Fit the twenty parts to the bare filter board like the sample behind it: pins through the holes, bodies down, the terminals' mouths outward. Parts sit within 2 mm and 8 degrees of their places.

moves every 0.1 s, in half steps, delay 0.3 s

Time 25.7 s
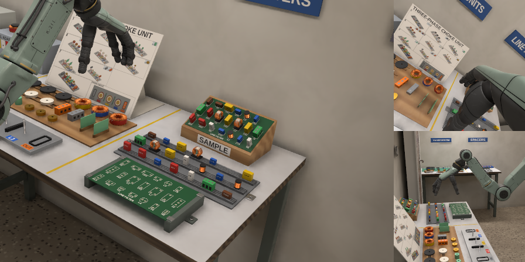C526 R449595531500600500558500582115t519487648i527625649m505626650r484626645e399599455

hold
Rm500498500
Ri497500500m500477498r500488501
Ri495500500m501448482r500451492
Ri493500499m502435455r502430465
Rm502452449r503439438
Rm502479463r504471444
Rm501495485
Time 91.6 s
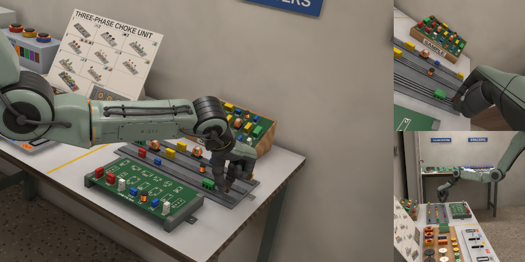C526 R535642472503600503573496568000t520543648i523566650m508552581r487549572e433582419

R434484523500546500500
R435488521500544500500m500502498r500501498
R435492521500544500500
R432496524500546500500
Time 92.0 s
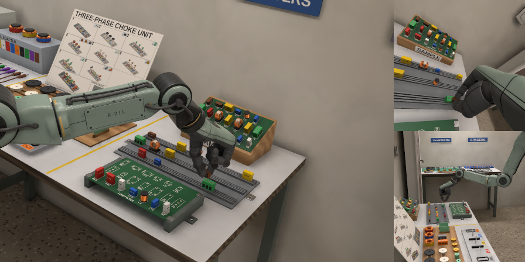C526 R519636477504600502593495537000t520543648i523566650m508553577r487550569e417588420

R431498522499546499500
R430500524497548500500
R427500526499550501500
R421504526499552501500
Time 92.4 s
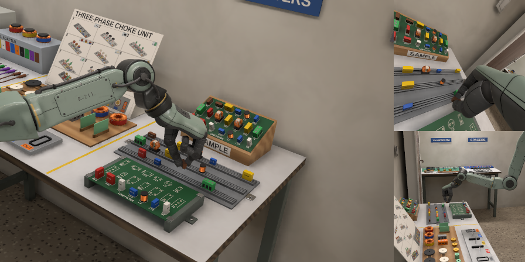C526 R506635481506600501600494507000t520543648i523566650m508554575r487551567e407590420

R417508527499556501500
R415510529497558500500
R421512529499554501500
R432516524499546501500
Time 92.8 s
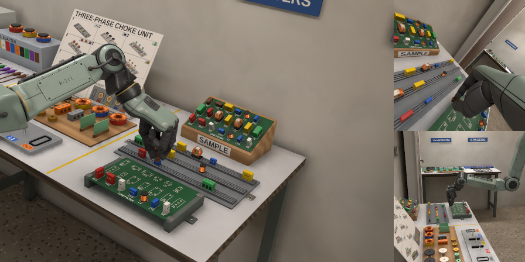C526 R489635486506600498594493467000t520543648i523566650m508554575r487551567e404589425

R451520518497534503500
R468522510498522504500
R484518504
R494512503500502503500
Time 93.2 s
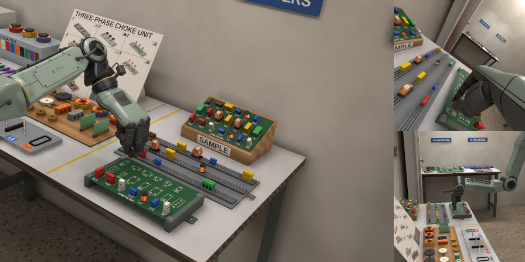C526 R474639491507600495577492437000t520543648i523566650m508554575r487551567e404587434

R499506501
hold
hold
hold
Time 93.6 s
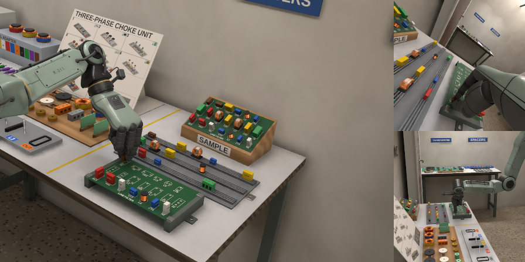C526 R472642492505600495574493433000t520543648i523566650m508554575r487551567e404587435

hold
R501502499504502504500
R503504497507502510500
R503506497
R501508499
R500508500
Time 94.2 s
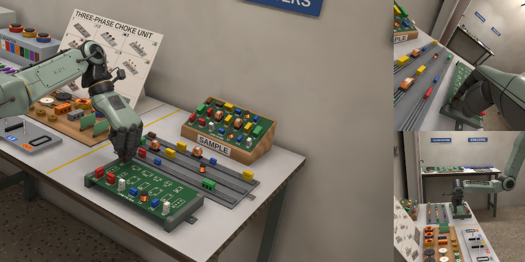C526 R472642492502600497574496432000t520543648i523566650m508554575r487551567e405587435

R500506500
hold
hold
hold
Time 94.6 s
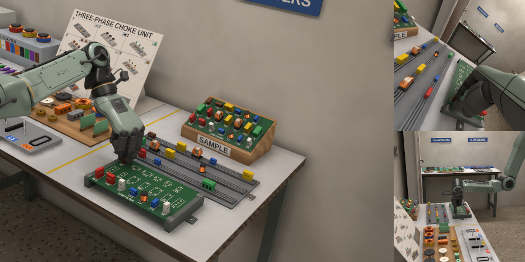C526 R472644492500600498574498432000t520543648i523566650m508554575r487551567e405587435

R500502500t501508498i501491497
Rt500501500i500499500
Rt500499500i500501500
Ri500501500
Rt500500499i500501500
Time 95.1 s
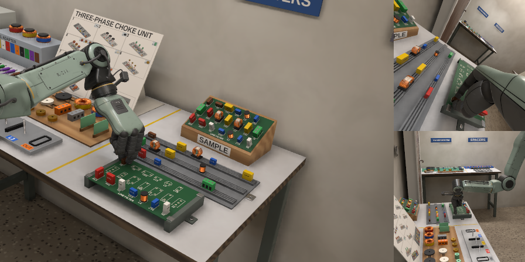C526 R472644492500600498574498432000t520542648i522566650m508554575r487551567e405587435

Rt500499500i500502500
Rt500496500i499506500m500500501r500500501
R500500500t500492500i498512499m500500502r500498506
R500496500t501490500i498514499m500499505r500498509
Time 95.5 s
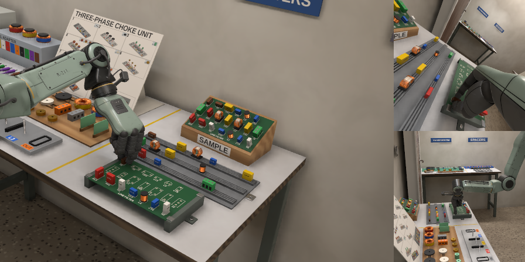C526 R472644492500600498574498432002t519540648i522567650m508554575r487551567e405587435

R501490501i498509500m500499507r500498509
R504482513500488500500t500499501i499501501m500496508r500499506
R507476529500472500500t500503501m500499508r500500504
R512480546500456500500i500497500m499500506
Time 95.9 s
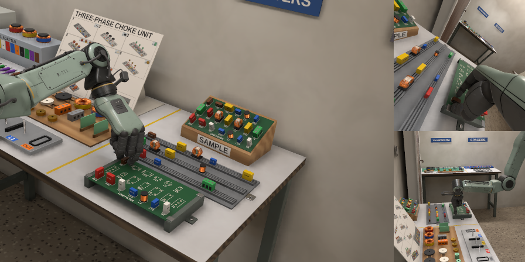C526 R472643492500600498574498432016t520532648i521579649m508554579r487549574e405587435

R517486560501444499500
R519490572501432499500i500499500m500501502
R522494577501424499500t499501500
R522500580503422497500m500500501
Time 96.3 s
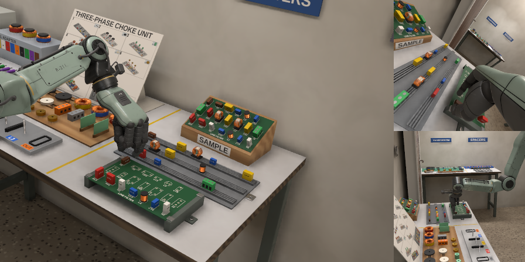C526 R475639499500600498588499453013t520533649i520579650m508552588r487549579e405587435

R522504580503422497500
R522506577504424499500
R522508572504430499500
R520510566504436499500
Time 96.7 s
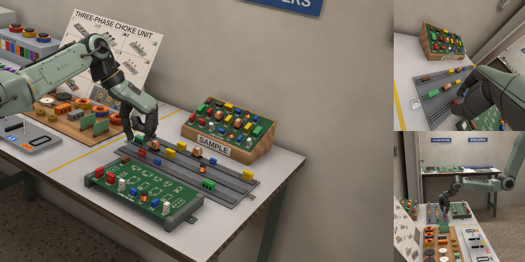C526 R480638519502600499599498516012t519534649i520578650m508552589r487549579e407586436

R517514560503440500500
R515516549503452500500
R511518536504466499500
R508516520503478500500
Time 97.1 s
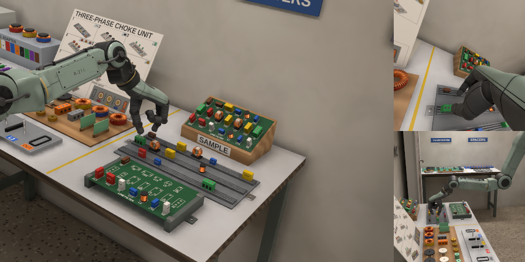C526 R484641534502600500578498562012t519534649i520578650m508552590r487549579e413583441

R504512510503490500500
R500508503503496500500
R500504500
hold
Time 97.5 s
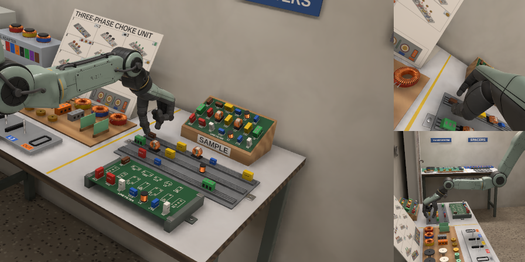C526 R486644540503600502566497575012t519534649i520578650m508552590r487549579e417581444

hold
hold
R499510499500498500500t500504500i500497500
R499518499t500506500i500495500
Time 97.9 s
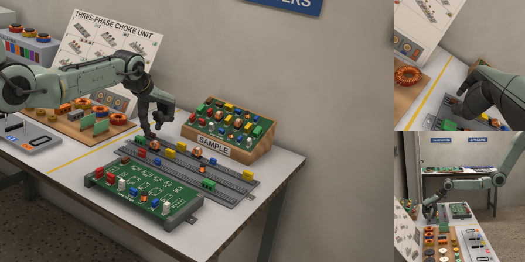C526 R486645540503600503565496576012t519534649i520578650m508552590r487549579e417581443

R500516500500498500500t500506500i500494500
R500510500t500506500i501494500
R500506500t500506500i501494500
Rt500506500i501494500
Rt500503500i501494500
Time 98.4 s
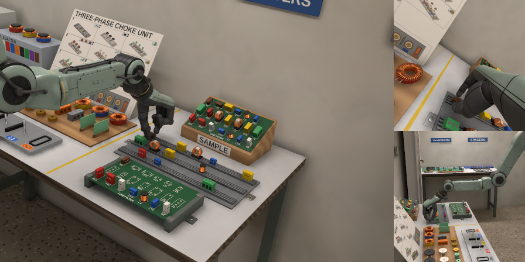C526 R486648540502600503564496577002t519541649i521572650m508552590r487549579e418581444

Rt501507498i501493498m500500499
Rt502513495i502487495m500500496r500500497
Rt502520492i503483492r500500496
Rt502519493m500500496
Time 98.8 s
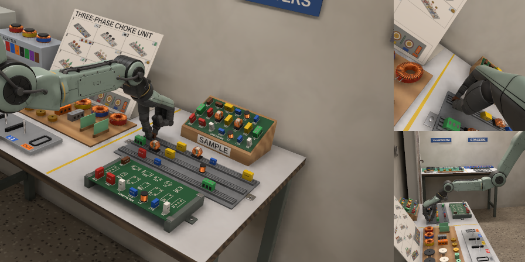C526 R486648540503600503564496577000t519543650i522568651m508552589r487549579e418581444

R500498500t502519493i503482493m500500496r500500497
R500492500m500500496r500500497
R500482497m500500496r500500497
R499470482i503481493m500500496r500500497
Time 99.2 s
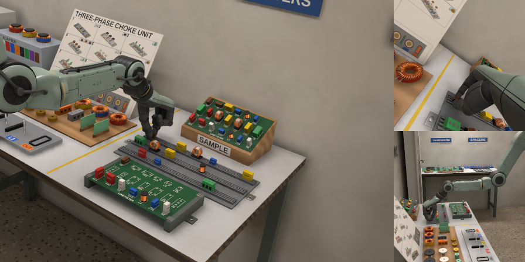C526 R486648540502600503564496577000t519545648i522568650m508553584r487549575e418581444

R496460460r500501497
R492460435500502500500t503518494m500500497r500501497
R490464412501502499500m500501497r500501497
R489472396501502499500
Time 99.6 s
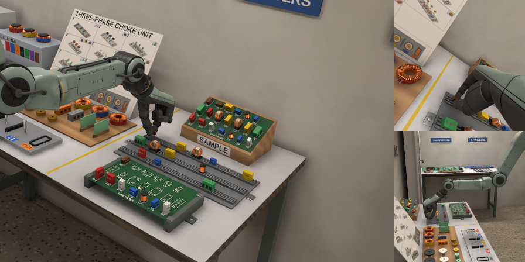C526 R486643537503600503564496577000t519545648i522568650m508553580r487549572e416583439

R488480389500504500500m500501498r500501498
R487490385500504500500
R488500386
R489508399500502500500
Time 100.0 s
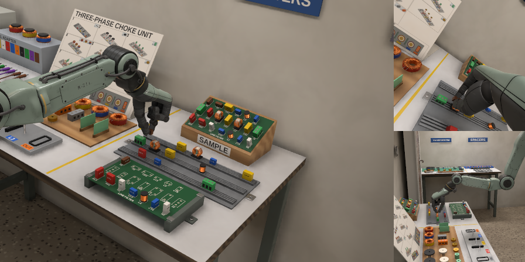C526 R483635514504600505566494575000t519545649i522568650m508554577r487550568e406589423

R491516416
R494526440499502499500
R497530464
R498526483
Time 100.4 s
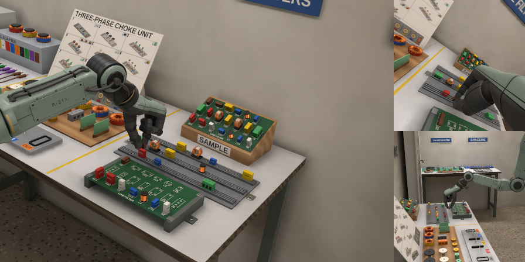C526 R481636492505600506567493574000t519545649i522568650m508554576r487551568e395592410

R499516496
R500508500
hold
hold
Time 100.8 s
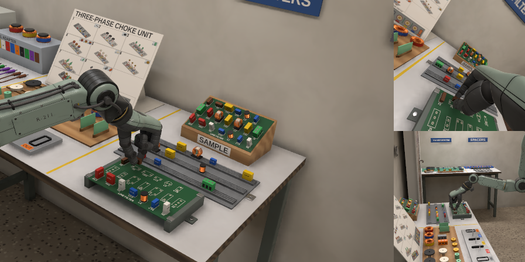C526 R480641487505600505567493574000t519545649i522568650m508554576r487551568e391592407

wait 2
R500502500500498500500
R499504499
R499506499
R500508500499500501500
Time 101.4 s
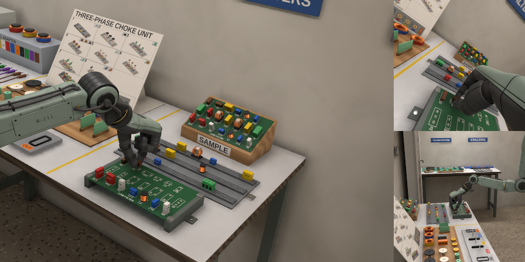C526 R480642487505600505567493574000t519545649i522568650m508554576r487551568e392592407

R500508500
R500506500
hold
hold
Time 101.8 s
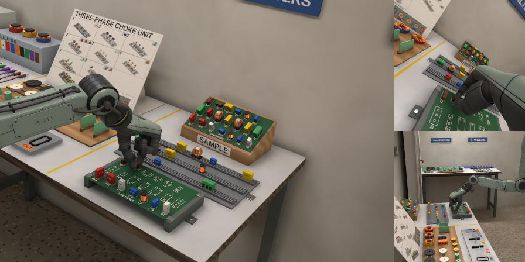C526 R480643487505600504566494574000t519545649i522568650m508554576r487551568e392592407

hold
R500504500t502509497i502490497
Rt500500499i500499500
Rt500499500i500501500
hold
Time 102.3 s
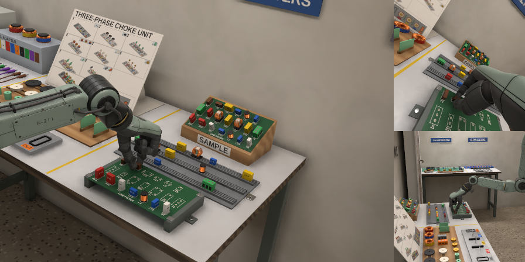C526 R480643487505600504566494574000t519545649i522569651m508554576r487551568e392592407

Rt500499500i500500499
Rt500498500i500500499
R500502500t500493500i499504499m500500501r500500501
Rt500488501i498508500m500501504r500498506
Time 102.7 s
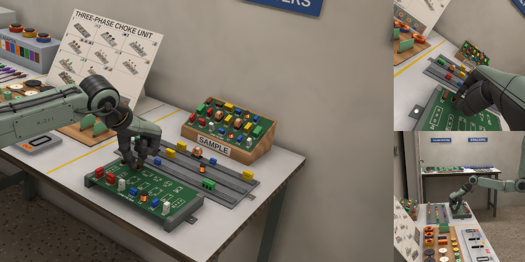C526 R480644487505600504566494574000t519544648i522571650m508554576r487551568e392592407

R500496500t500485501i498510500m500499508r500499506
R500490500t500486501i499506500m500499505r500499507
R505478509t501493500i500501500m500498507r500499506
R516468521t500501500i500499500m500499506r500499505
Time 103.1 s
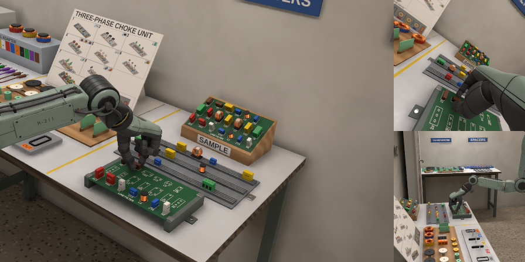C526 R480643487505600504566494574012t519535649i520578650m508554580r487549572e392592408

R531470540500498500500t500504500m500500506r500500504
R545476559499498501500t500504500m500500503r500500502
R556486573
R561494582500498503500m500500501
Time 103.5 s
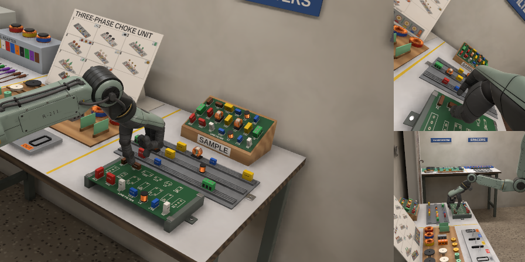C526 R485637493505600504566494575016t519531649i520580650m508552588r487549579e397592411

R563500584t500501500
R561506582500498500500
R553514573
R547518560
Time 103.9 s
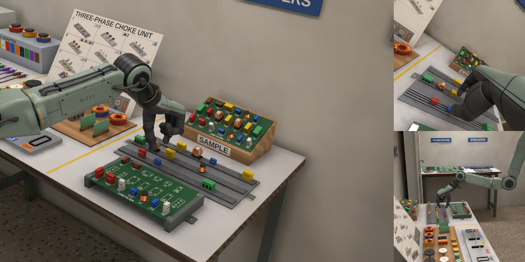C526 R499636511502600503565496576014t520533649i520580650m508552589r487548580e414587426

R535520544500500500500
R521520529
R511516515
R504512504
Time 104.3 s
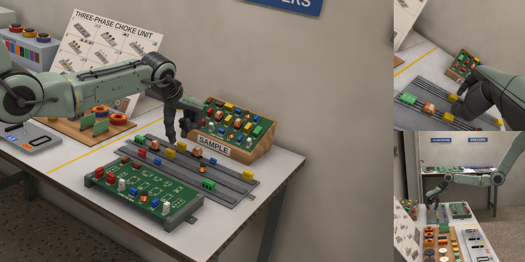C526 R508640523501600502565497576014t520533649i520579650m508552590r487548580e426580438

hold
hold
hold
hold
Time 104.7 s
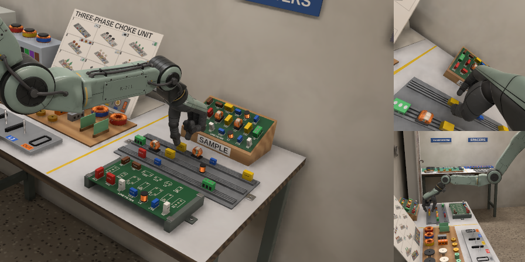C526 R509642525502600503565497576014t520533649i520579650m508552590r487548580e428578440

hold
R500512500t500503500i501497500
R499524499501500499500t500505500i501495500
R499522499
R500514500t500504500i500495500
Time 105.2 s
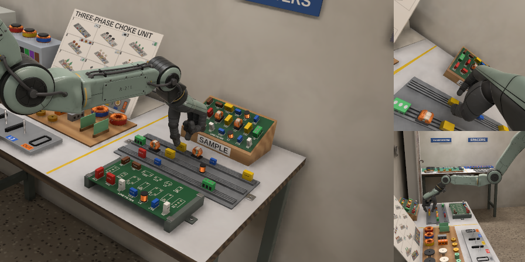C526 R509644525502600503565497576013t520534649i521579650m508552590r487548580e428578440

Rt500504500i500495500
Rt499504500i500495500
Rt499504500i500495500
Rt500505500i501495500
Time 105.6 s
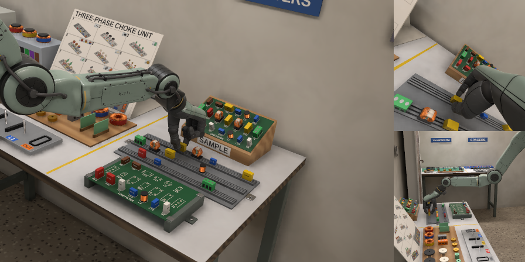C526 R509647524503600503565496576003t520540649i521572650m508552590r487548580e428578440

Rt501506498i501494498m500500499r500500499
Rt502512496i502488496m500500496r500500497
Rt502517494i503483493r500500496
Rt502517494m500500496
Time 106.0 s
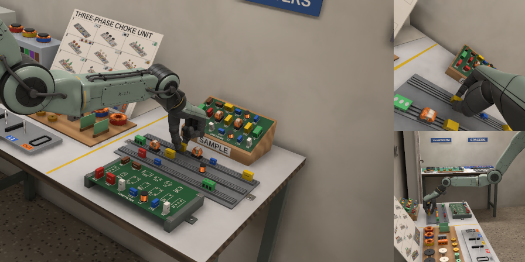C526 R509647525503600503565496576000t519541649i522570651m508552590r487548580e428578440

R499492499t502518494i503482493m500500496r500500496
R499482496m500500496
R490468480m500500496r500500497
R481458461m500500496r500501497
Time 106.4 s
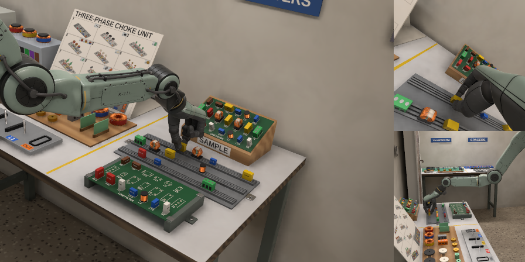C526 R509646524503600503565496576000t520543648i522569650m508553584r487548574e428579440

R469462436
R463468418m500500496r500501497
R455478400500502500500
R448488390m500501497r500501497
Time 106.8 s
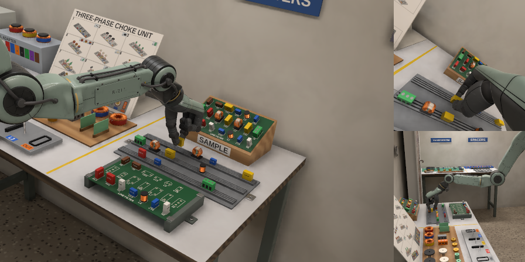C526 R503638514503600503565495576000t520543648i522569650m508553579r487549571e421583432

R450500394499502501500
R456506407499502501500
R466516428r499502499
R477524451
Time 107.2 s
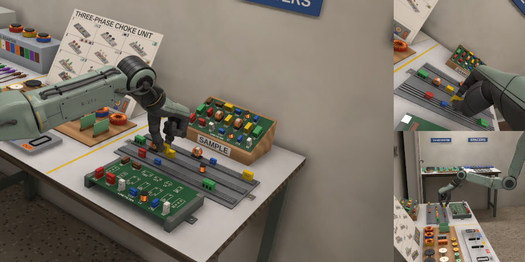C526 R494635494504600504566494575000t520543648i522569650m508554576r487550568e405590417

R487522471
R496516490
R499510499
hold
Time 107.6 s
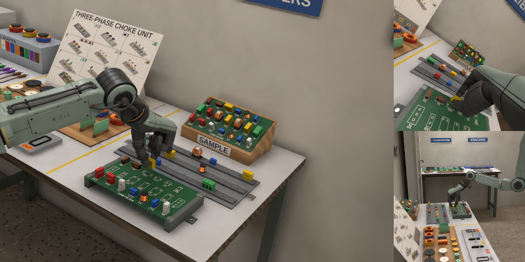C526 R488639481504600504566495575000t520543648i522569650m508554576r486552567e396592410

hold
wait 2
R500502500
R500504500499498499500
R499506501
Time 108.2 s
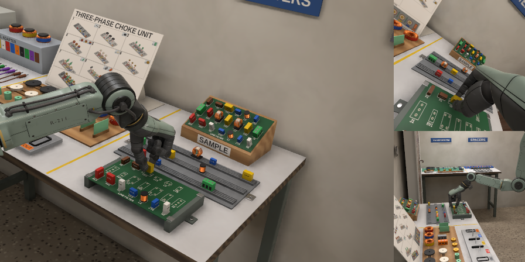C526 R488640481503600503566495575000t520543648i522569650m508554576r486552567e396592410

R499508501
R500508500
R501508499
hold
